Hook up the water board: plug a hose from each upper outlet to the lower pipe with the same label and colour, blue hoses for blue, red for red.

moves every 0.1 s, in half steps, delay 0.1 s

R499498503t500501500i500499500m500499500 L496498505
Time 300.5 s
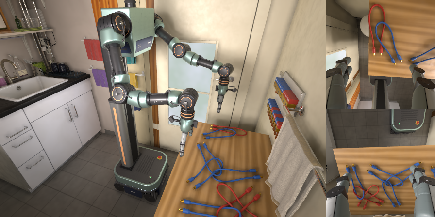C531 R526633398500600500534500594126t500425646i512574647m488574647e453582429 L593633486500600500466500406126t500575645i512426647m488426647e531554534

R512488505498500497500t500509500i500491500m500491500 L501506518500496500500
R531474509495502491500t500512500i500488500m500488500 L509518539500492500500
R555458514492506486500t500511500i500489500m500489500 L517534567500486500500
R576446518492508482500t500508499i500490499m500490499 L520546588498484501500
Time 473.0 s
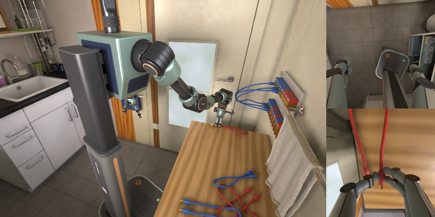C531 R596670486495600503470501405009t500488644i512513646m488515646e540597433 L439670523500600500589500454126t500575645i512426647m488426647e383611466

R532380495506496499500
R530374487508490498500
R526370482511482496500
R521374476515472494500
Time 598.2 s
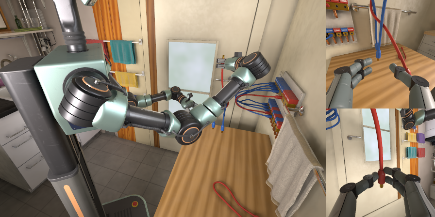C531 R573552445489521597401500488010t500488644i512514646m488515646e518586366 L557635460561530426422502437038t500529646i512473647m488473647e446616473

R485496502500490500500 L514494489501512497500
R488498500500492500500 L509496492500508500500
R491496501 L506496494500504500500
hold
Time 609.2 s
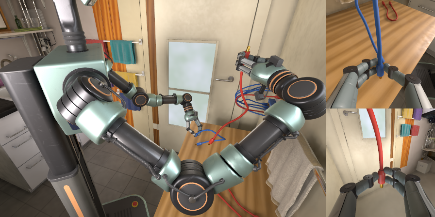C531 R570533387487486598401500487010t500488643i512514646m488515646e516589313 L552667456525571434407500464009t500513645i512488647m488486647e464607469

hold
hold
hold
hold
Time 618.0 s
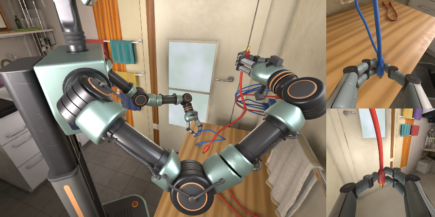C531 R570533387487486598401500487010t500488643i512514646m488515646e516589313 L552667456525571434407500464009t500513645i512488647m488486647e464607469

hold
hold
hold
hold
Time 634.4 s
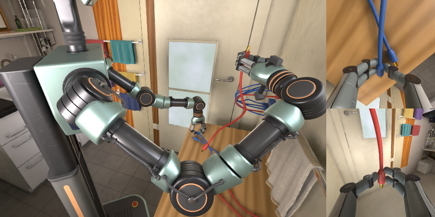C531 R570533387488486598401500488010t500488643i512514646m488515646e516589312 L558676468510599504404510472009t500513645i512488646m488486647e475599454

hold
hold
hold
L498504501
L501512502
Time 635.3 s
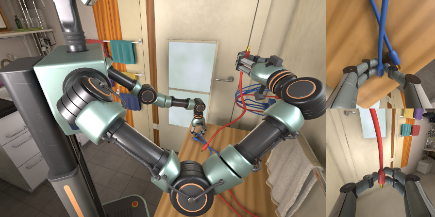C531 R570533387488486598401500488010t500488643i512514646m488515646e516589312 L559679468510599504404510472009t500513645i512488646m488486647e478595456

hold
hold
hold
Lt500475487i500520491m500522490
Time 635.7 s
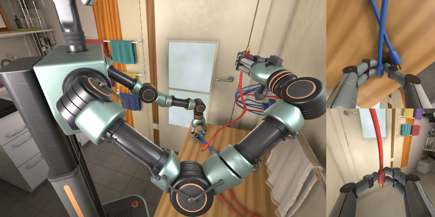C531 R570533387488486598401500488010t500488643i512514646m488515646e516589312 L559680468510599504404510472009t500513645i512488646m488486647e479594456

Lt500483491i500513494m500515493
Lt500498498i500500499m500502498
Lt500509500i500490500m500493499
L496498500t500511501i500489500m500492500
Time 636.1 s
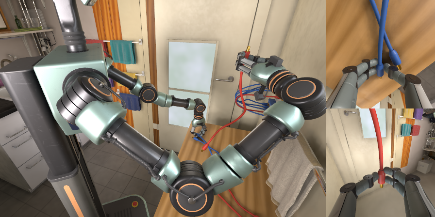C531 R570533387488486598401500488010t500488643i512514646m488515646e516589312 L559680468510599504404510472011t500514645i512487646m488485647e479594456

Lt500511501i500489500m500492500
Lt500505501i500495501m500496501
Li500499500m500499500
hold
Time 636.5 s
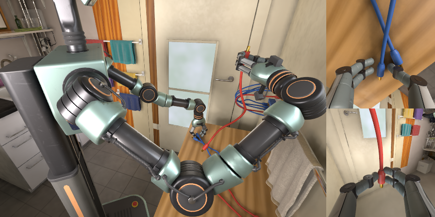C531 R570533387488486598401500488010t500488643i512514646m488515646e516589312 L559680468510599504404510472031t500525645i512476646m488477646e479594456

Li500501500
hold
Lt500499500
hold
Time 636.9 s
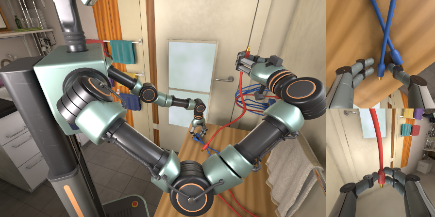C531 R570533387488486598401500488010t500488643i512514646m488515646e516589312 L559680468510599504404510472030t500524646i512477647m488477646e479594456

L496494500
L494488501
L493480500
L493472500
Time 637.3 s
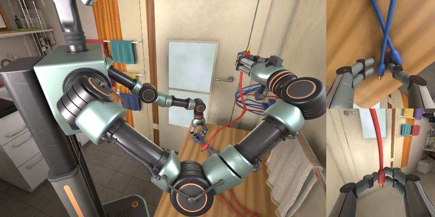C531 R570533387488486598401500488010t500488643i512514646m488515646e516589312 L559679468510599504404510472029t500524646i512477647m488477646e478595456

L492460498
L490454499
L488450500
L480456502498498501500
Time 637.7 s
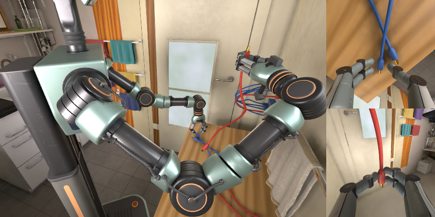C531 R570533387488486598401500488010t500488643i512514646m488515646e516589312 L558671468510599504404511472029t500524646i512477647m488477646e473601453

L459474510498494501500
L432498519497490502500
L410528525495488503500
L397546526495488503500
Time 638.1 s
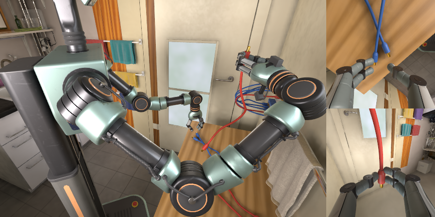C531 R570533386488486598401500488010t500488643i512514646m488515646e516589312 L551667469509600503405510469029t500524646i512477647m488477646e467607451

L390554526495488503500
L388552522497488502500
L386544519498490504500
L380540513499492503500
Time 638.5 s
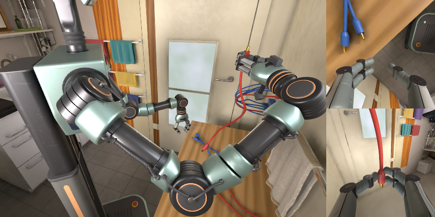C531 R570533387488486598401500488010t500488643i512514646m488515646e516589312 L529677475508600500408507460029t500524646i512477647m488477646e448619451

L382528509499494503500
L376522506500496504500
L378512503500496504500
L378506498
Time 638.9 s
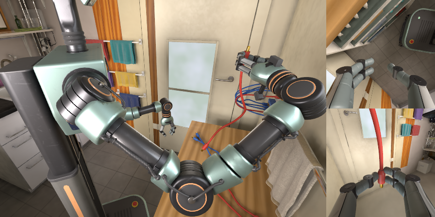C531 R570533387488486598401500488010t500488643i512514646m488515646e516589312 L504684477505600500410505456029t500524646i512477647m488477646e426625451

L378498494500500504500
L380492490500502504500
L391486488500502504500
L403484486499502505500
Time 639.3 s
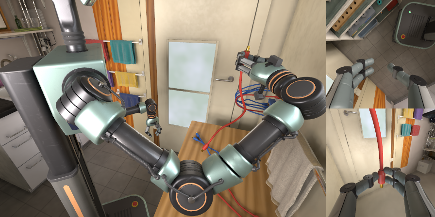C531 R570533387488486598401500488010t500488643i512514646m488515646e516589312 L480684476503600500410503456029t500524646i512477647m488477646e402625450

L426484488499504505500
L446486490
L469490495
L489496497
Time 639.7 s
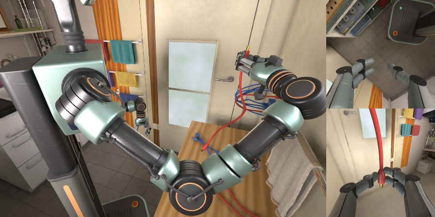C531 R570533387488486598401500488010t500488643i512514646m488515646e516589313 L462680473500600500409500458029t500524646i512477647m488477646e386621451

hold
hold
hold
hold
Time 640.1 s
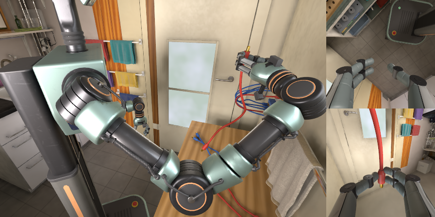C531 R570533387488486598401500488010t500488643i512514646m488515646e516589313 L462680473500600500409500458029t500524646i512477647m488477646e386621450

L500500500
hold
hold
hold
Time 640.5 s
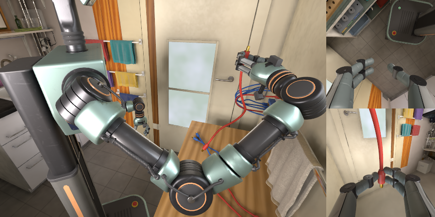C531 R570533387488486598401500488010t500488643i512514646m488515646e516589313 L462680473500600500409500458029t500524646i512477647m488477646e386621450

hold
hold
hold
R485524495483502515500
R474550488464504529500
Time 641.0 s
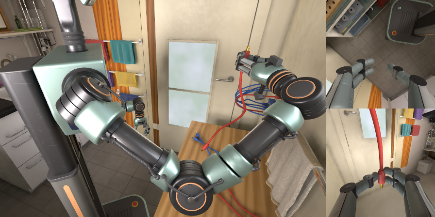C531 R570533387488487598401499488010t500488643i512514646m488515646e515589311 L462680473500600500409500458029t500524646i512477647m488477646e386621450

R467568480451508539500
R467570475449512540500
R468574473448518542500
R469572472452522540500
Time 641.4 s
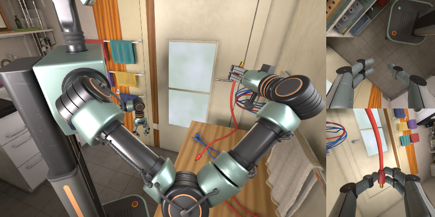C531 R565546383494514599404473498010t500488643i512514646m488515646e512588303 L462680473500600500409500458029t500524646i512477647m488477646e386621450

R470572469452526540500
R468570466452528540500
R469566463452532538500
R469564460454536536500
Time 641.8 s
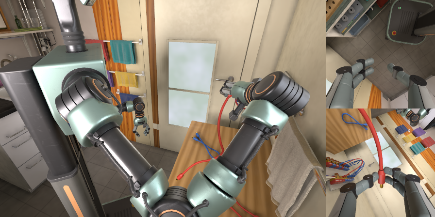C531 R558564375503550587420449532010t500488643i512514646m488515646e504584290 L462680473500600500409500458029t500524646i512477647m488477646e386621450

R469562456457540533500
R467558452458544532500
R465556449459546529500t500529483i500476488m500473487
R466554446460550526500t500529482
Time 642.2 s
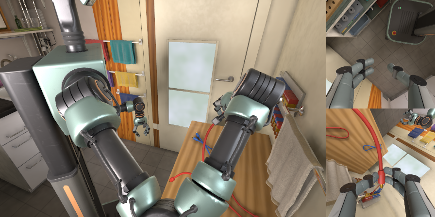C531 R553578366511575565447449568010t500488643i512514646m488515646e499579281 L462680473500600500409500458029t500524646i512477647m488477646e386621450

R465552444460552523500t500531481i500474487m500471486
R463548445462554522500
R459546443465556519500
R456546442467556519500
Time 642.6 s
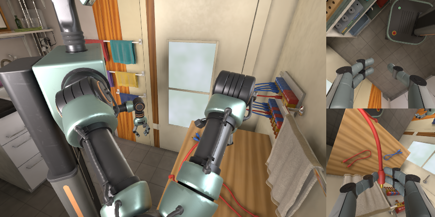C531 R547588355516590541480463591010t500488643i512514646m488515646e496575277 L462680473500600500409500458029t500524646i512477647m488477646e386621450

R449552446470556525500
R445562454473556530500
R447570462480556528500
R450574467484558524500
